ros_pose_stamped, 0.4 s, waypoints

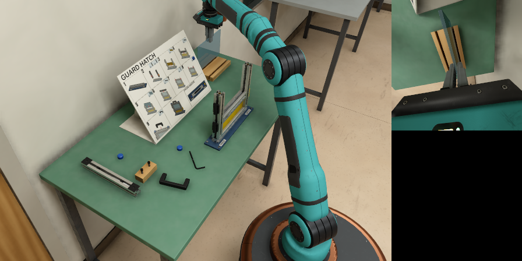R 815 -446 164, 0 0 -100, 100 3 0, 5. Camera 17 824 977, 41 -60 -68, -82 -57 0
pose: {position: {x: 0.8151, y: -0.4458, z: 0.1643}, orientation: {x: -0.696, y: -0.718, z: 0.000, w: 0.001}}
gripper: {position: 0.0054}

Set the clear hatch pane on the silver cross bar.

pose: {position: {x: 0.7005, y: -0.3833, z: 0.2881}, orientation: {x: -0.696, y: -0.718, z: -0.001, w: 0.000}}
gripper: {position: 0.0000}
